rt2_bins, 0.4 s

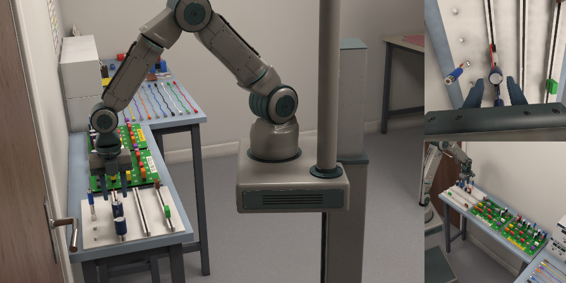R 505 204 88, 0 0 -100, -95 -32 0, 40. Base. Camera 104 1454 725, 9 -93 -36, -100 -7 -6

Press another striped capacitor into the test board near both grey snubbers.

0 128 128 127 128 128 128 162 128 128 128
